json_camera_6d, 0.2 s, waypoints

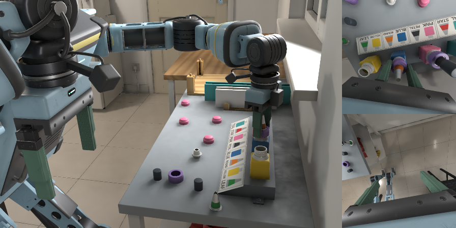R -142 68 466, 5 91 41, -23 41 -88, 110. L 236 40 876, 5 91 40, 63 -34 70, 39. Base. Camera 515, -5 -91 -41
{"right": {"position": [-0.142, 0.068, 0.466], "rotation": [0.972, 0.045, -0.229, -0.227, 0.408, -0.884], "gripper": 0.110}, "left": {"position": [0.236, 0.040, 0.876], "rotation": [-0.777, -0.215, 0.591, 0.627, -0.344, 0.699], "gripper": 0.039}, "base": [0.000, 0.000, 0.000]}

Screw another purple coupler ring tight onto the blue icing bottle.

{"right": {"position": [-0.142, 0.068, 0.466], "rotation": [0.972, 0.045, -0.229, -0.227, 0.409, -0.884], "gripper": 0.110}, "left": {"position": [0.236, 0.040, 0.875], "rotation": [-0.773, -0.212, 0.597, 0.631, -0.340, 0.697], "gripper": 0.030}, "base": [0.000, 0.000, 0.000]}
